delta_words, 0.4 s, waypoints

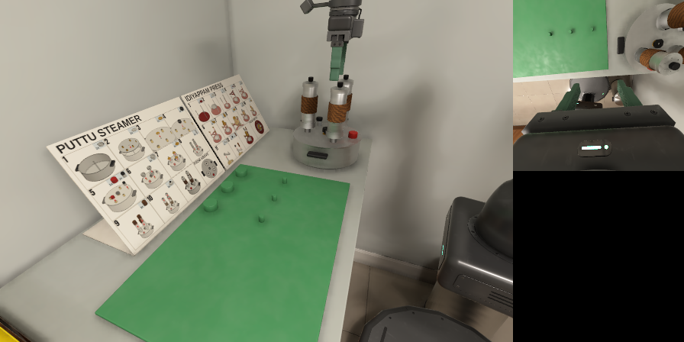R 197 115 669, 0 100 0, 40 0 92, 70. Base. Camera 468, -2 50 86, 100 4 0

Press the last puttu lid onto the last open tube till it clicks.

R left 2 near 5 tipaway 0 B500500500
